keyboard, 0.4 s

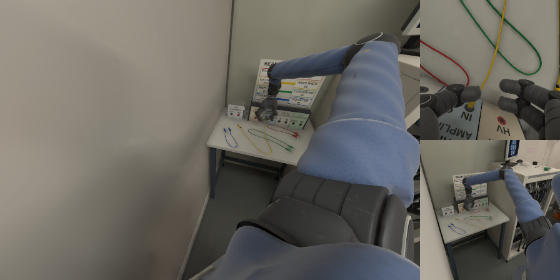R 416 582 919, 0 100 2, -100 0 -6, 25, tips 0 -25 159, 15 23 160, -15 23 160. Base. Head -39 40. Camera 662, 0 65 76, 100 0 0

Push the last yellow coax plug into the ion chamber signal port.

> a93 f3 k1 q13 z2
